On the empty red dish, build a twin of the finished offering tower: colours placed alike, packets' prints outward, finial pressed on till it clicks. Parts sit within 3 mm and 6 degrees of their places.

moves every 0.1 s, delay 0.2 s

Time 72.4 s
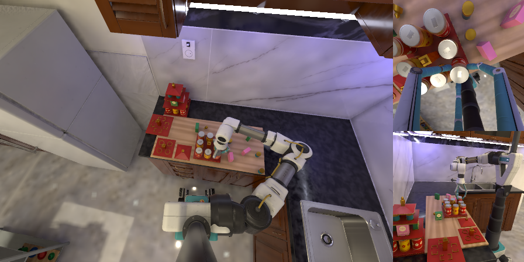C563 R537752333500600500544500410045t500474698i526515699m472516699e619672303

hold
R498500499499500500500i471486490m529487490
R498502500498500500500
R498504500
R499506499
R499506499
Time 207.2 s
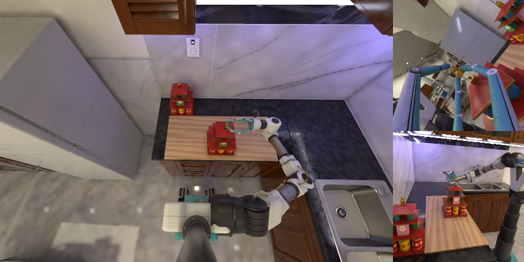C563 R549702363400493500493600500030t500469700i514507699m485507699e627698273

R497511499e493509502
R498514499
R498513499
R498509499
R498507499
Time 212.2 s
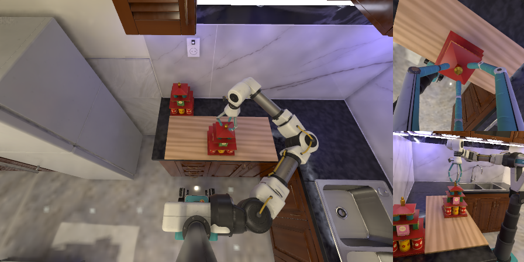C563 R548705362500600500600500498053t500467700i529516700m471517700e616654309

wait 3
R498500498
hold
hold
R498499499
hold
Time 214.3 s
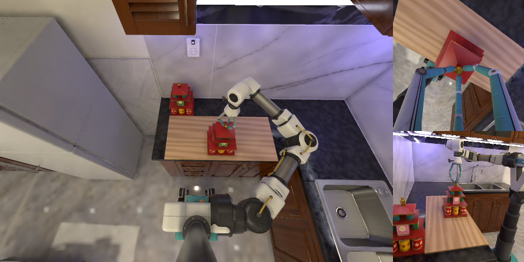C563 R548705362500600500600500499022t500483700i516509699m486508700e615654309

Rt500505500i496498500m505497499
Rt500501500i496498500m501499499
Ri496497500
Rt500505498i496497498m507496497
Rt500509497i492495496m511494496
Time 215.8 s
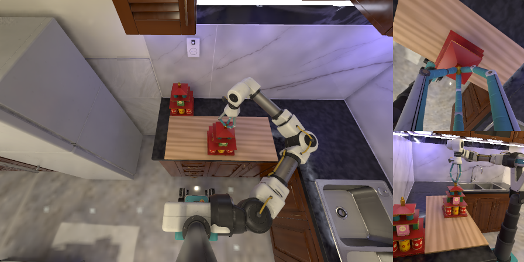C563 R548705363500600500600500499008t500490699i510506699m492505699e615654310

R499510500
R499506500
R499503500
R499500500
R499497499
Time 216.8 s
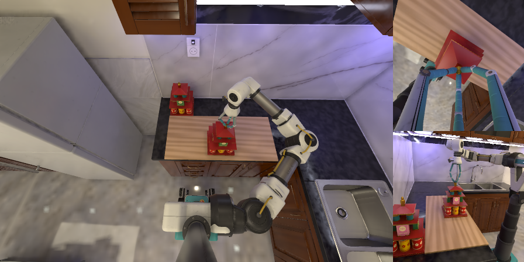C563 R548705362500600500600500499008t500490699i510506699m492505700e615653309

hold
Rt500508497i490494496m512492495
Rt500510496i488493495m514492494
Rt500511495i487492494m515491493
R498502499t500511496
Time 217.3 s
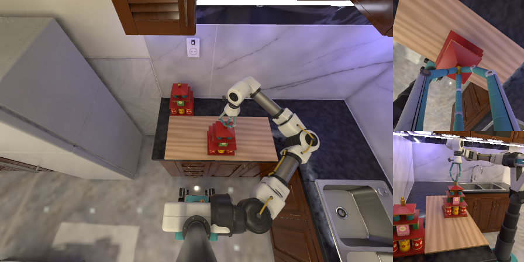C563 R548704362500600500600500499008t500490700i510506699m492505700e615652309

R498504499t500510496
R499506499
R499504499
hold
hold
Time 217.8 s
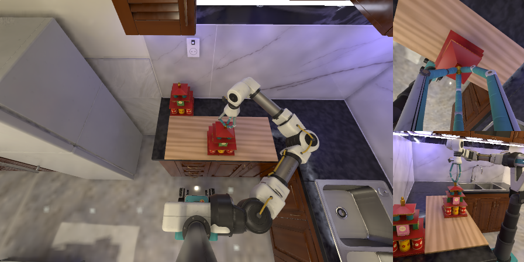C563 R548705362500600500600500499008t500490699i510506699m492505699e615653309

hold
Rt500506498i493496497m508496497
Rt500501500i500500501m500500501
Rt500499500i501501500m499501500
R499500499t500498500i502501500m498501500
Rt500498500m498501500
Rt500497500i503501500m497502500
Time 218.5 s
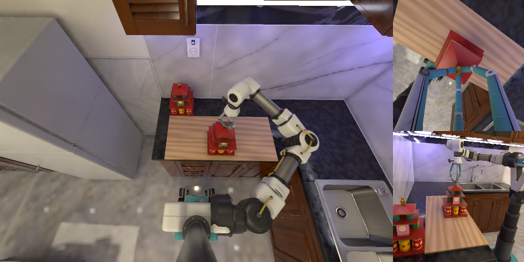C563 R548706363500600500600500499010t500488699i511506699m491505699e615653309

Rt500491500i507504500m491505500
R499496499t500484500i512507500m487507500
R499485499t500482500i515509500m485509500
R500473499t500486500i513508500m487508500e500484499
R507466498t500493500e504474494
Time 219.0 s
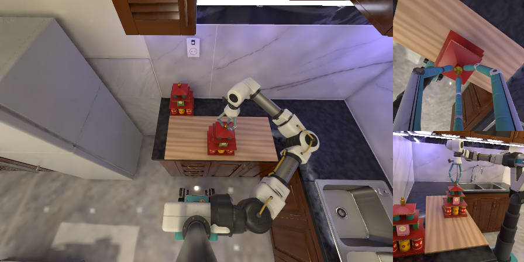C563 R548706362500600500600500499037t500473699i522512699m479512699e615653309

R518466498t500498500
R536474499
R551483499
R561493499
R565497499
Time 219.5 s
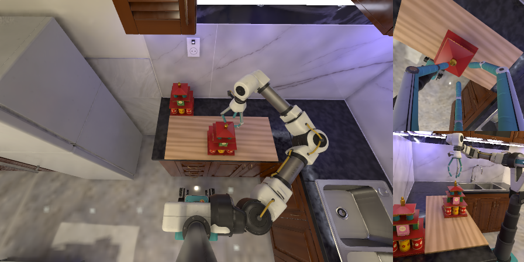C563 R555693363500600500600500499060t500464699i532518699m469518699e618645306

R565500499500500499500
R563500499
R554500499
R542500499
R525499499
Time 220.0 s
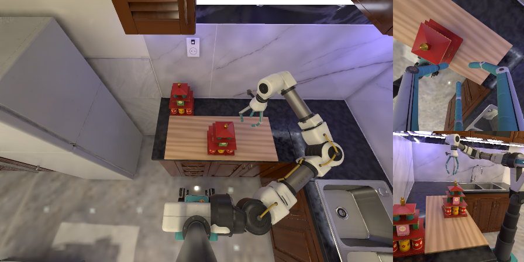C563 R581693363500600500600500499060t500464699i532518699m469518699e628646294

R511499499
hold
hold
hold
hold
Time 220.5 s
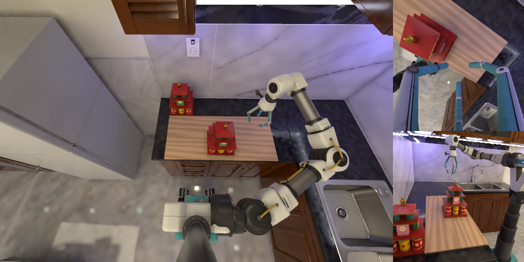C563 R590693363500600500600500499060t500464699i532518699m469518699e631647289

hold
hold
hold
hold
hold
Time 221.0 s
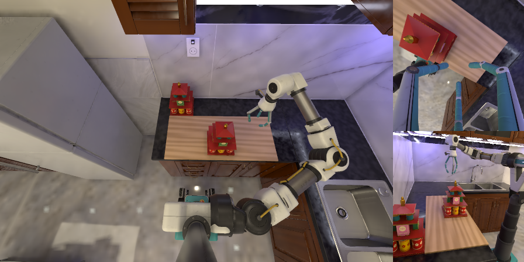C563 R590693363500600500600500499060t500464699i532518699m469518699e631647289

hold
hold
hold
hold
hold
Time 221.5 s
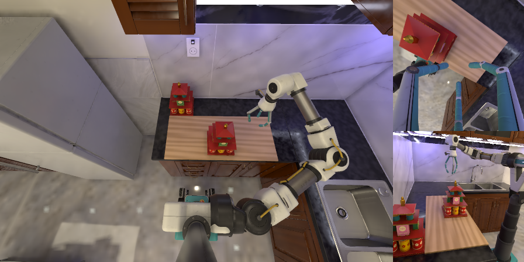C563 R590693363500600500600500499060t500464699i532518699m469518699e631647289

done
